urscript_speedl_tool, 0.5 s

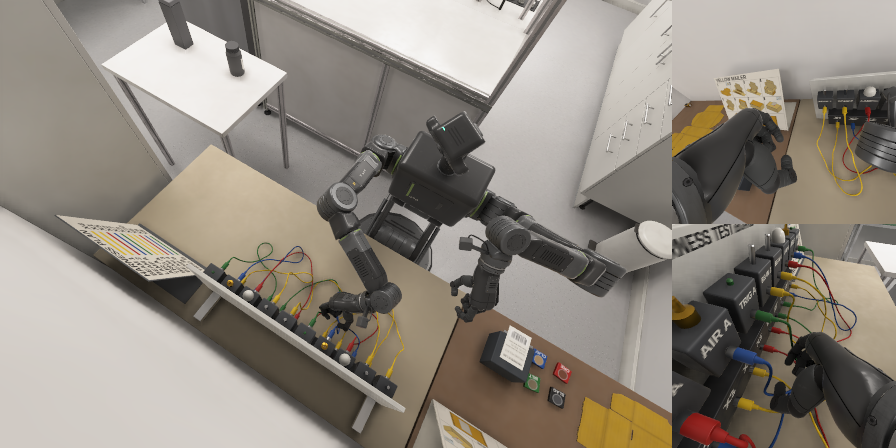R 83 1026 155, -20 86 -47, -83 10 55, 17, tips 17 24 108, 17 67 107, 6 43 74, -10 40 65, -21 39 59. L 376 784 174, -27 96 -3, -6 1 100, 12, tips 17 -28 106, 17 -66 108, 7 -44 74, -10 -40 66, -21 -39 59. Base. Camera 1105, 8 89 44, 100 -9 0

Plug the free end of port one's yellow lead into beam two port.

speedl(in_tool([-0.091, -0.002, -0.178, 0.00, 0.00, 0.00]), a=5) # right
rq_move(220) # right
set_thumb([-0.001, 0.005, -0.002]) # right
set_index([0.000, 0.000, 0.000]) # right
set_middle([0.000, 0.000, 0.000]) # right
set_ring([0.000, 0.000, 0.000]) # right
set_little([0.000, 0.000, 0.000]) # right
speedl(in_tool([-0.001, 0.001, -0.001, 0.00, 0.00, 0.00]), a=5) # left
rq_move(223) # left
set_thumb([0.000, 0.000, 0.000]) # left
set_index([0.000, 0.000, 0.000]) # left
set_middle([0.000, 0.000, 0.000]) # left
set_ring([0.000, 0.000, 0.000]) # left
set_little([0.000, 0.000, 0.000]) # left
set_base([0.000, 0.000, 0.000])
